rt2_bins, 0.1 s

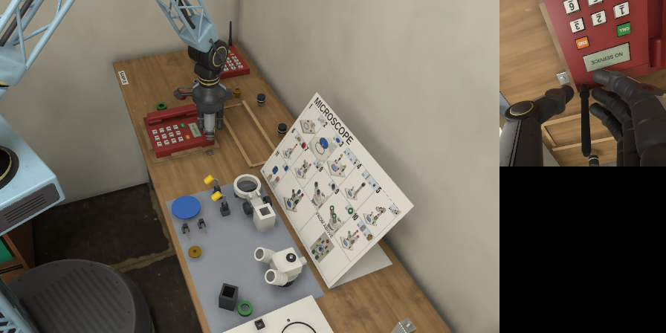R 661 -53 66, 0 0 -100, 68 74 0, 27, tips 0 -26 176, 30 23 178, 0 24 179, -30 23 178. Base. Camera 21 -802 933, 51 46 -72, 70 -71 5

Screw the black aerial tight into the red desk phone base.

0 128 128 128 128 128 168 210 128 128 128 128 128 128 128 128 128 128 128 128 128 128 128
